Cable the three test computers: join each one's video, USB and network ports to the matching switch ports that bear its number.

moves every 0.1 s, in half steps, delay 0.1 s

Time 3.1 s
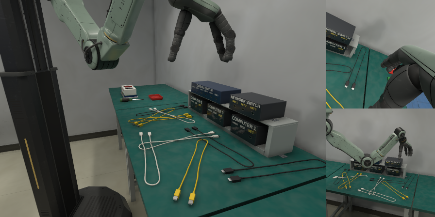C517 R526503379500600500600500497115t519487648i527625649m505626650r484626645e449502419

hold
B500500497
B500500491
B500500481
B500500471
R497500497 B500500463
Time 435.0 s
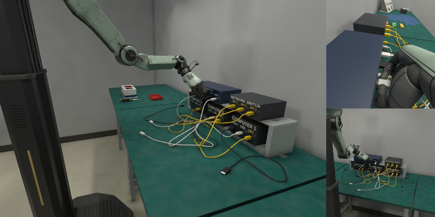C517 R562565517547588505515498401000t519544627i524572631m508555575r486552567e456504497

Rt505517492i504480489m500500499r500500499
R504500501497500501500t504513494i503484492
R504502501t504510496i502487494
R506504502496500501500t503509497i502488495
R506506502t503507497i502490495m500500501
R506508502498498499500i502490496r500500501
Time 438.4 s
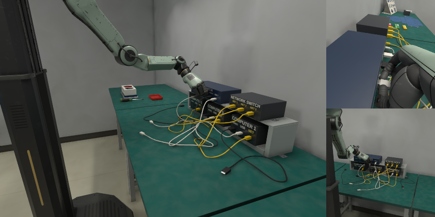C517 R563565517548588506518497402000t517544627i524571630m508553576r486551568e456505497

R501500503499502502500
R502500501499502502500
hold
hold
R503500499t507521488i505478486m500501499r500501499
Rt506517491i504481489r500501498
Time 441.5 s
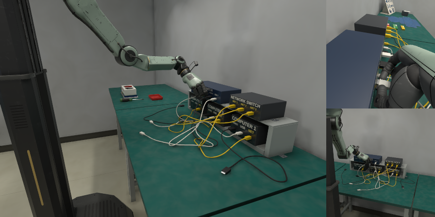C517 R562565517547588504517496402001t519542627i525571631m508554576r486552567e456505497

Rt502511495
Rt502509496i501489494
Rt502507497i501491495
Rt501505498i501492496
R502502501i501493497
R502504501498500499500t502504499i501494497
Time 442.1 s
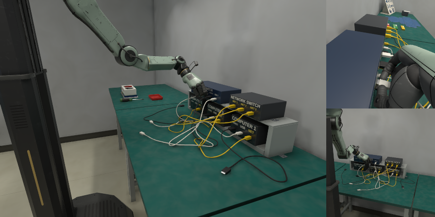C517 R562565517547588504517496402001t519542628i524571631m508554576r486552567e456505497

Rt502503499
R501504503497500501500i501495498m500500501
R502506501r500499501
Rm500500502r500499502
Rt502503500i501496498m500499502r500499502
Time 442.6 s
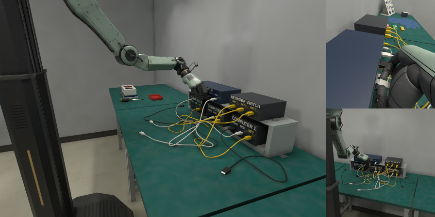C517 R562566517547588503517494402002t519541628i524571631m508554577r486551568e456504497

R504502501m500499502r500499502
hold
Rm500500502r500500501
Rt501503499r500500501
Rt501505498i501495498
R504496501503500499500m500500498r500500499
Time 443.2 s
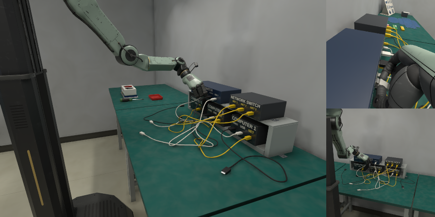C517 R562567517547588503517494402002t520541628i524571631m508553580r486550571e456504497

R504494501504500499500i501494498m500501497r500501498
R504492501r500501497
R504492501504500501500m500501498
R504492501
R503494503501498503500
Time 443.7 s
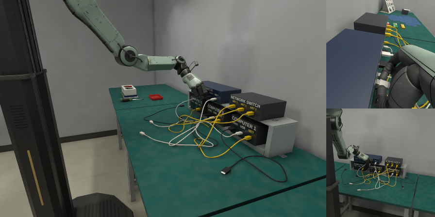C517 R562566517546588506517498401002t519541628i525571631m508554577r486551568e456505496

hold
R506496502501500503500
hold
R503496503500500500500
hold
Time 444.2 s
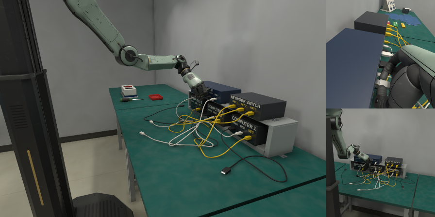C517 R562565517545589506517499401002t519541628i525571631m508554576r486551568e456505496

hold
hold
Rt501509496i501491495m500499501r500500501
R505498504t502514494i502486492
Rt503516492i503483490
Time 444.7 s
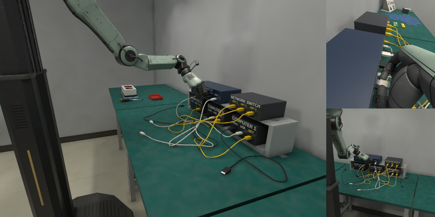C517 R562565517545589506517498401001t519542628i524571631m508554577r486551568e456505496

R507498505m500500499r500500499
R507498505t504514493
R509496505
hold
R509498505
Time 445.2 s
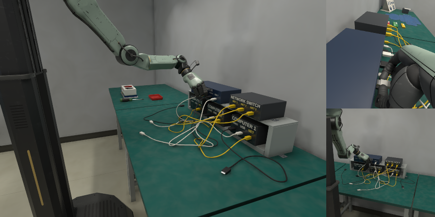C517 R562565517545589506517498401000t518544627i524571631m508554576r486551568e457504497

hold
hold
R487498500499496502500
R464498493501492503500
R444498490501486503500
